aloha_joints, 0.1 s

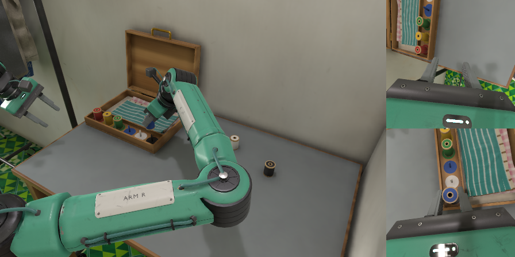R joints 104 65 -95 102 -58 70 -46, 582 -282 106, 10 58 -81, 98 -17 0, 30. L joints 118 30 -95 128 -93 67 -3, 455 -4 142, 40 -33 -86, -86 18 -47, 51. Torso joints 454. Base. Camera -118 -672 676, 75 26 -61, 33 -95 0
[2.054, 0.531, -1.652, 2.238, -1.624, 1.164, -0.048, 0.46, 1.808, 1.139, -1.658, 1.779, -1.011, 1.222, -0.811, 0.27, 0.454, 0.000, 0.000, 0.000]

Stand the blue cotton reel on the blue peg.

[2.054, 0.531, -1.652, 2.238, -1.624, 1.163, -0.048, 0.46, 1.799, 1.091, -1.655, 1.789, -1.033, 1.184, -0.747, 0.24, 0.454, 0.000, 0.000, 0.001]
